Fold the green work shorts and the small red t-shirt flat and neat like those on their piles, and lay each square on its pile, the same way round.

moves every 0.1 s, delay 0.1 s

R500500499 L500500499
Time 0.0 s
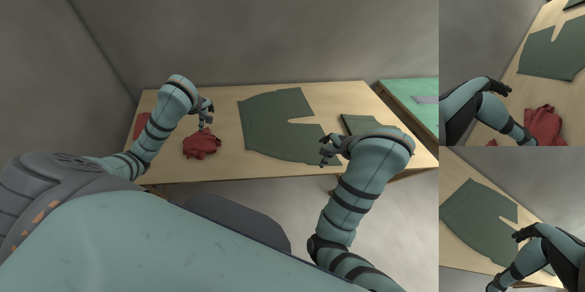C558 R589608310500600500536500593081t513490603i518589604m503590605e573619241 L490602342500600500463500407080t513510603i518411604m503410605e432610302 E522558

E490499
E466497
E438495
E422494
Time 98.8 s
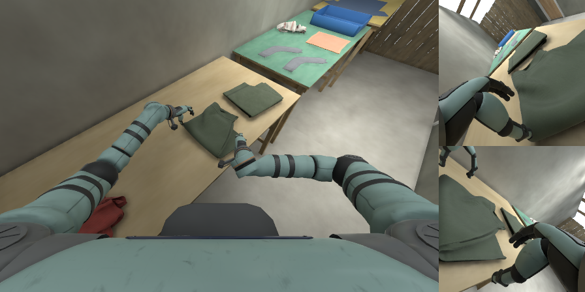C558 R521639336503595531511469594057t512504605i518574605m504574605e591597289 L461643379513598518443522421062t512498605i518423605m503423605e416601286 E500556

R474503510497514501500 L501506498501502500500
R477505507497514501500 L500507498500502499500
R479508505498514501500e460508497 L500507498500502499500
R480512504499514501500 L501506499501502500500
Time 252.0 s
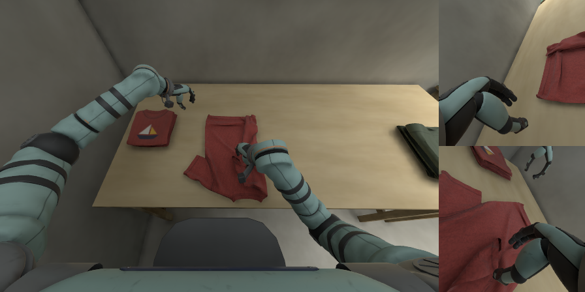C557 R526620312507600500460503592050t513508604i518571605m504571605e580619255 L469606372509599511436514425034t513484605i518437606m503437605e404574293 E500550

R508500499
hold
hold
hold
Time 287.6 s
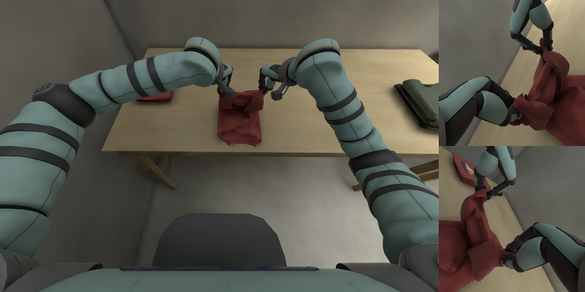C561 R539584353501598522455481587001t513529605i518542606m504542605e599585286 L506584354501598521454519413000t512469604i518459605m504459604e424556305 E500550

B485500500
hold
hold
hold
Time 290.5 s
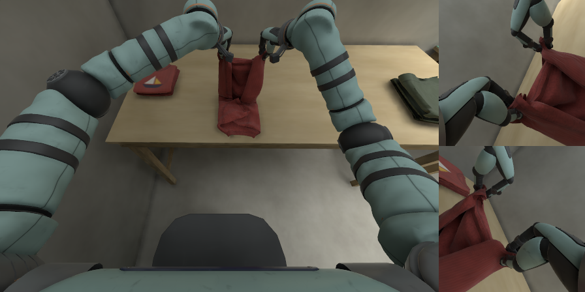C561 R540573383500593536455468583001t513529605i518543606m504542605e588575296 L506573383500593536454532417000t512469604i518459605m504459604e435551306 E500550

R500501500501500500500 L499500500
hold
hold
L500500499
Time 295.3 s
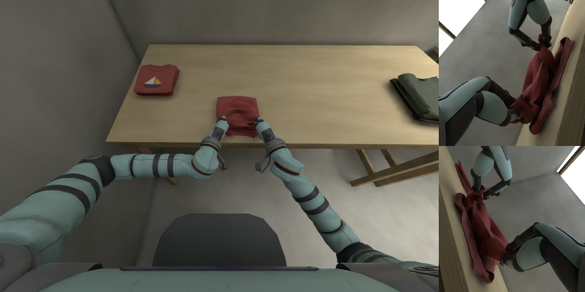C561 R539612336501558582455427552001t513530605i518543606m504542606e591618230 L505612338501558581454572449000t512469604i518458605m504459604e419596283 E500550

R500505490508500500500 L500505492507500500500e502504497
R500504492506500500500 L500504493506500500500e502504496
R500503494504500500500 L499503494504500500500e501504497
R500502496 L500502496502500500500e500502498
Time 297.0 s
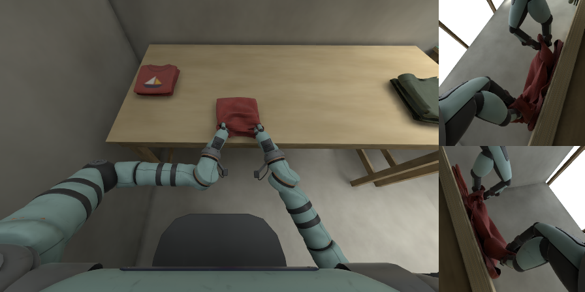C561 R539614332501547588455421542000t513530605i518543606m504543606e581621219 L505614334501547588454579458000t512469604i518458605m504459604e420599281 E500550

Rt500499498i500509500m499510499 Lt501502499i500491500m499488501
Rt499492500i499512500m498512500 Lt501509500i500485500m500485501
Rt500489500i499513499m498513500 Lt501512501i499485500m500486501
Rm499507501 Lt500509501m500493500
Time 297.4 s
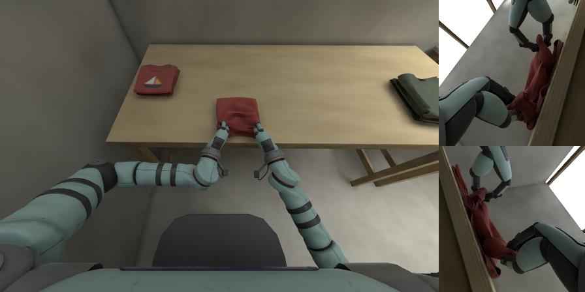C561 R539614332501547588455421542008t513529604i518550606m504551605e581621219 L505614334501547588454579458007t513470603i518451605m503450605e420599281 E500550

Rt500497500i500503499 Lt500504500i500497500m500498500
Lt500501500
Ri500499500m500499499
Rm500499499 Lt500499500i500501500
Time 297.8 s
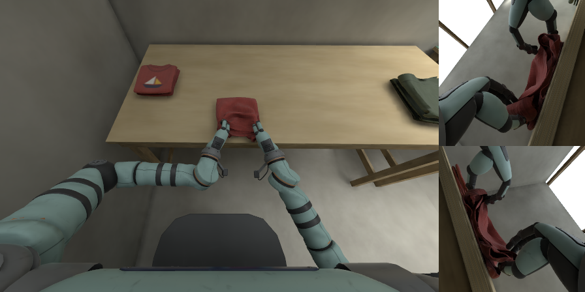C561 R539614332501547588455421542023t513522604i517557605m503557605e581621219 L505614334501547588454579458023t513479604i518443605m503443605e420599281 E500550

Rm500499500 Lt500499500
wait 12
R499500497498500500500 L499500497498500500500
R499499495496500500500 L499499495496500500500
R500498493494500500500 L500499492494500500500
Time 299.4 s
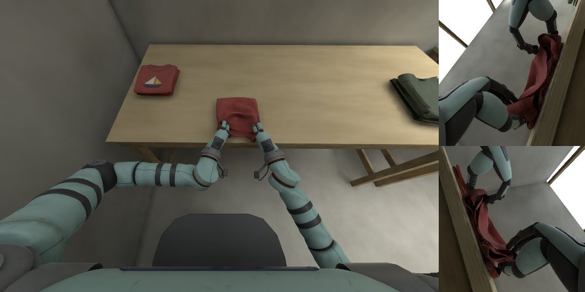C561 R539614331501549587455422544022t513522604i517557605m503556605e582621219 L504614334501549587454578457022t513478604i518443605m503443605e420599280 E500550

R500499491492500500500 L500499490492500500500
R500500490491499500500 L500499490491500500500
R500499490491499500500 L500499489491500500500
R500498489490500500500 L500499488491500500500
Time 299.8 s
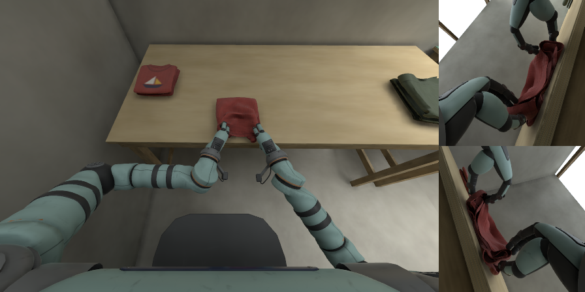C561 R539614328500559580455428553022t513522604i517557605m503556605e591618221 L504614329501560580454571447022t513478604i518443605m503443605e418600279 E500550

R500498489490500500500 L500498489490500500500e500502499
R499497491490500500500 L500497490490500500500e501501500
R499496493490500500500 L500495492491500500500e501501499
R500491496490500500500 L500492495491500500500e502500501
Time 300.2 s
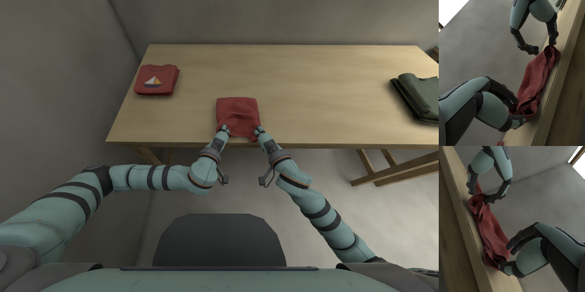C561 R539613323500571570455437564022t513522604i517557605m503556605e596616224 L504613325501571570454563437022t513478604i518443605m503443605e418600278 E500550

R500487499490500500500 L500488497490500500500e504499503
R500483501490500500500 L500483500490499500500e506498505
R500480502491500500500 L499480501491499500500
R500482503493500500500 L500482501493500501500
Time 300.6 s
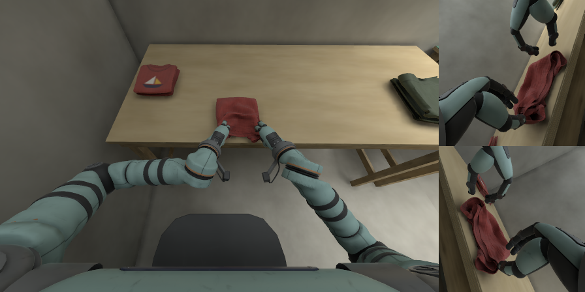C561 R539607323500581558455448573022t513522604i517557605m503556605e598615233 L504608324500581558455552428022t513478604i518443605m503443605e420600279 E500550

R499485505494500500500 L500485503494500501500
R499486509494500500500 L500487508494500500500
R500488513495500500500 L500487513495500499500
R500490515495500500500 L500489515495500500500
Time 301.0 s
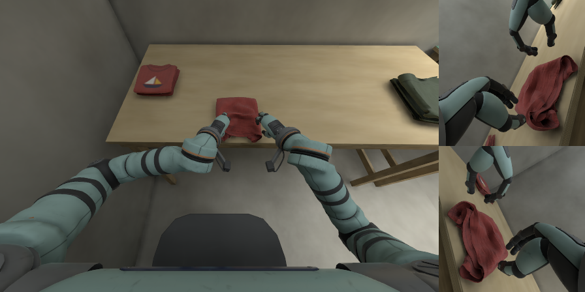C561 R539601326500586550455455577022t513522604i517557605m503556605e596614245 L504601326500587550454545423022t513478604i518443605m503443605e423599282 E500550

R500491515495500500500 L500491515495500500500e502488511
R500493513497500500500 L500493513497500500500e500489510
R500495510498500500500 L499496510498500500500
R500498505 L499498505
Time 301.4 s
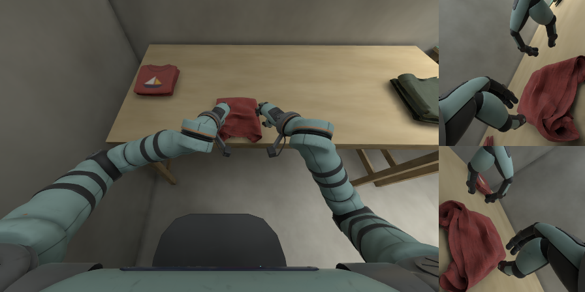C561 R539597333500589545455460580022t513522604i517557605m503556605e594611255 L504598333500590544454539420022t513478604i518443605m503443605e424594286 E500550

hold
hold
hold
R500499499 L500499499
R500494499e500494500 L500494499e509509488
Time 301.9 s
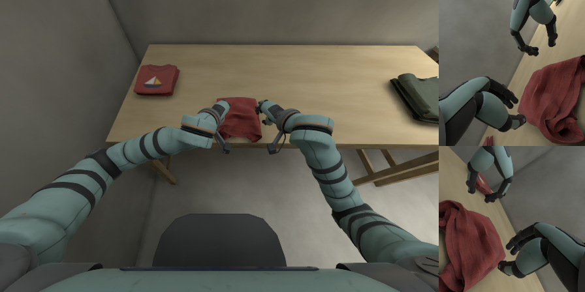C561 R539597333500590544455461580022t513522604i517557605m503556605e594611257 L504597334500590544454539420022t513478604i518443605m503443605e424593287 E500550

R500485498e500484498 L500485498e518512475
R500477497e500476497 L500477497501500500500e521505470
R500474498e500473498 L500474498e523500471
R499476499e500474498 L500477499e523496474
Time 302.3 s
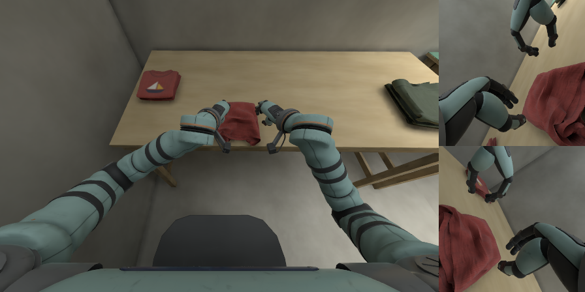C559 R539596336500590544455460580022t513522604i517557605m503556605e594611260 L504596336501590544454539420022t513478604i518443605m503443605e431603282 E500550

R499480500e500476496 L500481500e519492477
R500484500e500477494 L500484500e519491477
R500488500e501479492 L499488499e518492475
Re501487494 L499496499500500500500e518498477
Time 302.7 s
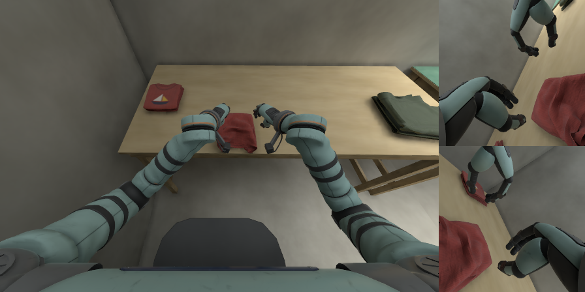C557 R539598342500590544455461580022t513522604i517557605m503556605e594610264 L504598342501590544454539420022t513478604i518443605m503443605e440611276 E500550

R500501499 Le513503487
L500502500
hold
hold
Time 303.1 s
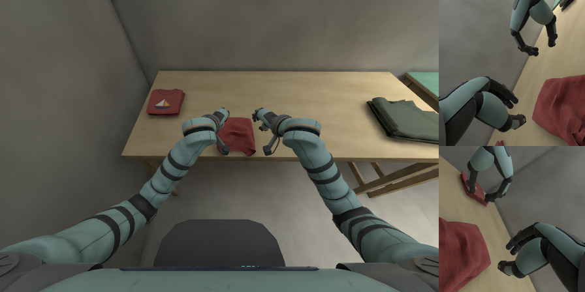C556 R539601344500590544455461580022t513522604i517557605m503556605e594611264 L504601344501590544454539420022t513478604i518443605m503443605e445614272 E500550

hold
B506501502
B517502505
B529504509
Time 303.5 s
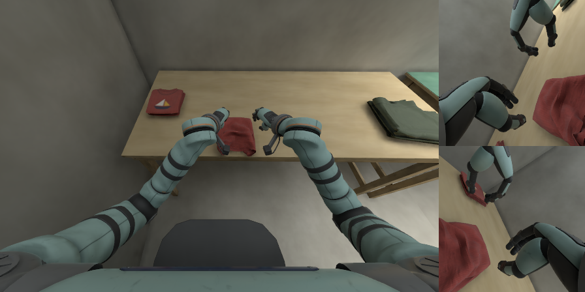C556 R539600344500590544455460580022t513522604i517557605m503556605e594611265 L504600344501590544454539420022t513478604i518443605m503443605e445615273 E500550

B540506513
B550507515
B556507517
B558508518
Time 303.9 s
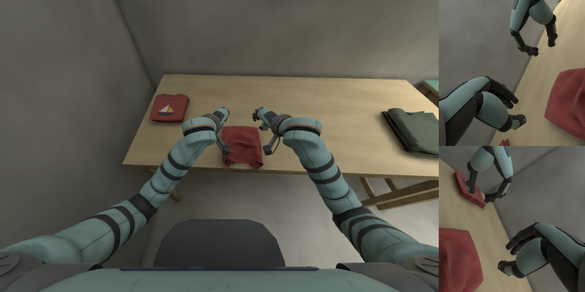C556 R539600344500590544455460580022t513522604i517557605m503556605e594611265 L504600344501590544454539420022t513478604i518443605m503443605e445614272 E500550

B558509519
B555508518
B549507516
B542506513
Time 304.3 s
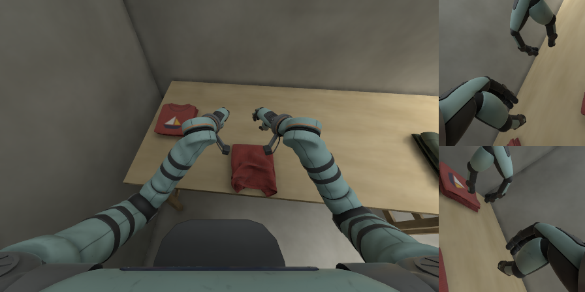C556 R539601344500590544455461580022t513522604i517557605m503556605e594611264 L504601344501590544454539420022t513478604i518443605m503443605e445614271 E500550

B532504509
B519502506
hold
hold
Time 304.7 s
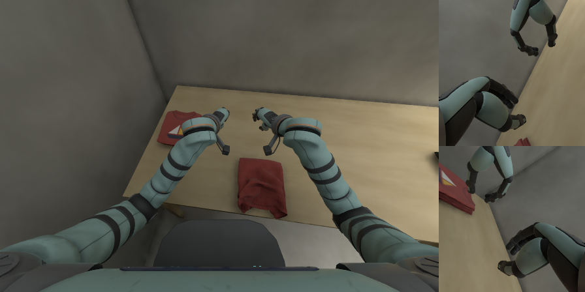C556 R539601343500590544455461580022t513522604i517557605m503556605e594611262 L504601343501590544454539420022t513478604i518443605m503443605e446614270 E500550

hold
hold
hold
hold
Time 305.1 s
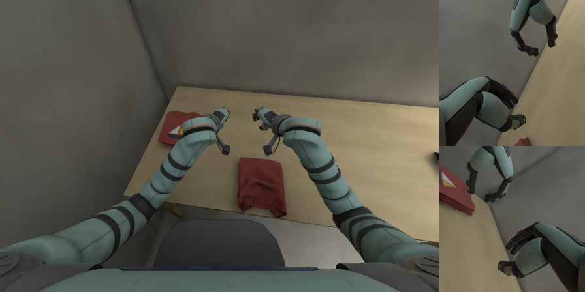C556 R539600344500590544455461580022t513522604i517557605m503556605e594611265 L504600344501590544454539420022t513478604i518443605m503443605e445614272 E500550

hold
R500499497500500500500t500499500i500501500m500502500 L501500498500500500500t500501500i500499500m500499500
R504501497497501500500t500493500i500506500m500507500 L505501498497501500500t500507500i500493500m500494500e503497504
R509502496494501500500t500488500i500511500m500512500 L509502498494501500500t500512500i500488500m500488500e507494509
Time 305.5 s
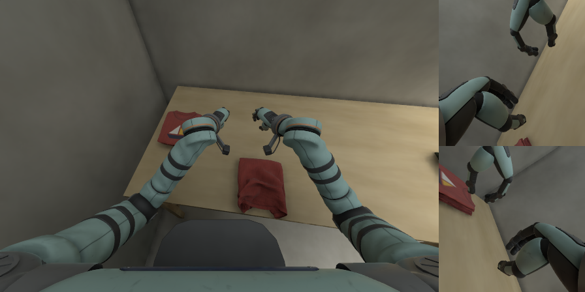C556 R539600344500590544455461580023t513522604i517557605m503557605e594611264 L504601344501590544454539420022t513478604i518443605m503443605e445614272 E500550

R514504494491502501500 L514503497491501501500i500490500m500490500e510492512
R517505493488502501500 L518505496488502501500e512489515
R518506492486503501500 L520506495486503501500e513487516
R518508491485503501500 L520507495485503501500e514486516
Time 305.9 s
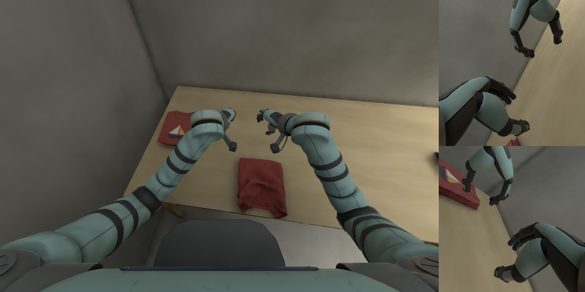C556 R544602341500595531457472586044t513511604i517567605m503568605e597609265 L511602343501595531452527417044t513489604i518432605m503432605e449611277 E500550

R517509491485503501500 L519508495485503501500e512486515
R516509492485503501500 L518509494485503501500e510486515
R515510492484503501500 L516510494485503501500e508486514
R514510492484503501500 L514511495485503501500e506485514
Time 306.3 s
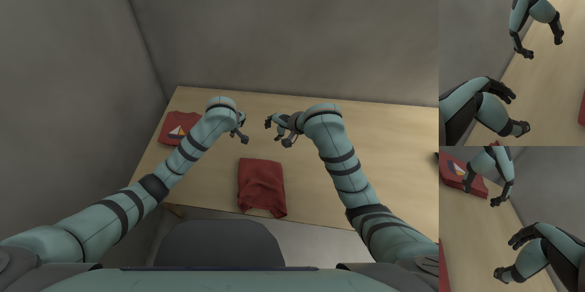C556 R552606337499600509462492592046t513510604i517568605m503569605e601606266 L519606340499600508448507415046t513490604i518432605m503431605e455604284 E500550

R511511492485503501500 L513511495485503501500e504485514
R509512493485503500500 L511512495485503500500e503485514
R508513493485502501500 L509512494484502501500e502485513
R507513493485501502500 L508513494484501501500e503484512
